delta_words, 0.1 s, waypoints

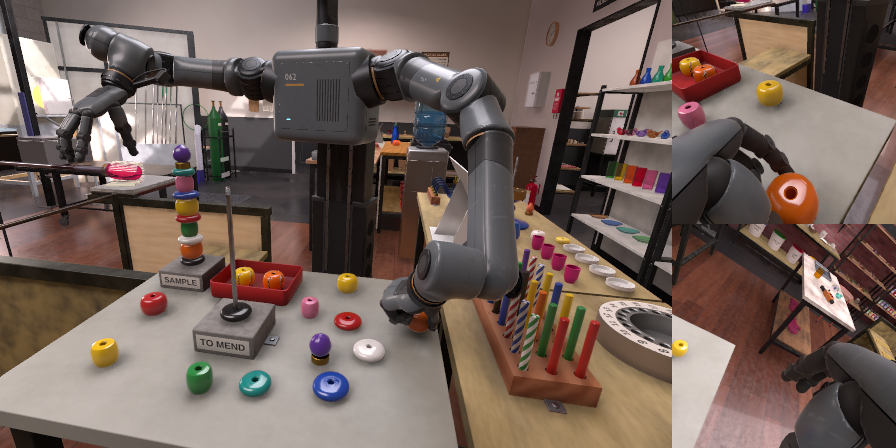R -472 93 728, 0 100 0, -43 0 -90, 96, tips 17 -13 122, 29 106 123, 6 107 125, -18 107 121. L 165 370 578, 39 86 32, 75 -9 -65, 27, tips 15 -16 123, 26 -75 125, 6 -44 71, -13 -40 63. Camera 401, 1 31 95, 100 -3 0

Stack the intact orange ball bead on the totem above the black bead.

R away 1 tipaway 0 L left 18 up 55 near 5 close 14t504480496i499519495m500500497r500500497
